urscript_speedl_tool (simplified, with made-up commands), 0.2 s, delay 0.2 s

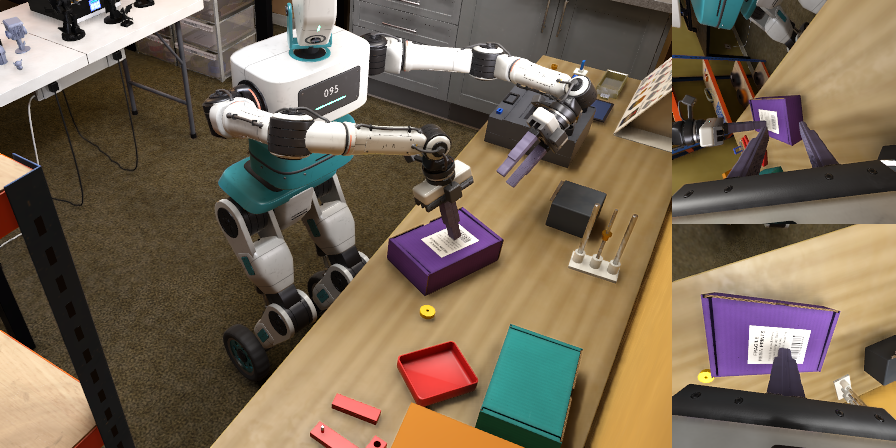R 298 972 1120, 31 95 0, 81 -26 52, 0. L 439 906 1256, -62 67 -40, 56 74 37, 57. Base. Camera 1064, 2 65 76, 100 -2 0

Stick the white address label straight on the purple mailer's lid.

right: speedl(in_tool([0.011, 0.029, 0.064, 0.00, 0.00, 0.00]), a=5)
right: rq_move(254)
left: speedl(in_tool([0.000, 0.000, 0.000, 0.00, 0.00, 0.00]), a=5)
left: rq_move(95)
set_base([0.000, 0.000, 0.00])
